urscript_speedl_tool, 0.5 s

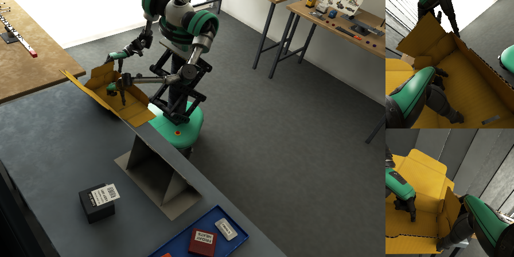R -338 1167 1603, -34 83 -45, -77 -52 -37, 76, tips 13 -14 122, 16 109 122, 6 44 74, -10 40 66, -21 39 59. L -279 1246 1462, -2 100 0, 72 1 -69, 74, tips 15 15 121, 15 -104 124, 6 -44 74, -10 -40 66, -21 -39 60. Base. Camera 2059, 9 70 71, 99 -12 0

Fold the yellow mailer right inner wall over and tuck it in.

speedl(in_tool([0.014, -0.008, 0.024, 0.35, 0.20, -0.30]), a=5) # right
rq_move(97) # right
set_thumb([0.003, 0.004, 0.002]) # right
set_index([-0.002, -0.009, 0.003]) # right
set_middle([0.000, 0.000, 0.000]) # right
set_ring([0.000, 0.000, 0.000]) # right
set_little([0.000, 0.000, 0.000]) # right
speedl(in_tool([0.000, 0.000, 0.000, 0.00, 0.00, 0.00]), a=5) # left
rq_move(98) # left
set_thumb([0.000, 0.000, 0.000]) # left
set_index([0.000, 0.000, 0.000]) # left
set_middle([0.000, 0.000, 0.000]) # left
set_ring([0.000, 0.000, 0.000]) # left
set_little([0.000, 0.000, 0.000]) # left
set_base([0.000, 0.000, 0.000])
